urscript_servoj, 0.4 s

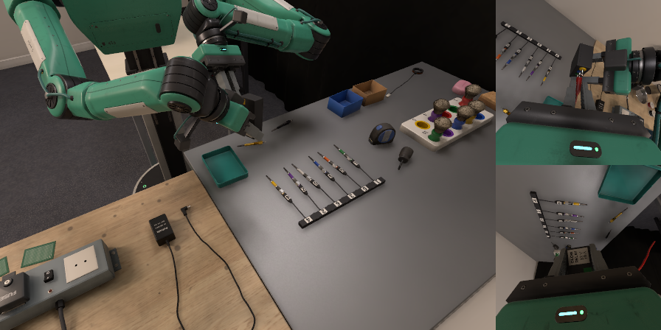R joints 63 -11 -43 58 -111 90 113, 644 206 223, -18 60 -78, -88 -45 -14, 43. L joints 58 42 -57 131 -154 103 96, 578 192 273, 75 10 -65, 39 -86 32, 10. Torso joints 770. Camera 1120 52 630, -66 21 -72, 32 95 -2
servoj([1.1047, -0.1847, -0.7544, 1.0175, -1.9315, 1.5772, 1.9639]) # right
rq_move(154) # right
servoj([1.0047, 0.7287, -0.9977, 2.2886, -2.6830, 1.7907, 1.6757]) # left
rq_move(231) # left
set_torso([0.770])

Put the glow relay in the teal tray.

servoj([1.1053, -0.1846, -0.7536, 1.0220, -1.9297, 1.5793, 1.9640]) # right
rq_move(177) # right
servoj([1.0419, 0.7509, -1.0279, 2.2715, -2.6589, 1.7587, 1.6901]) # left
rq_move(255) # left
set_torso([0.769])
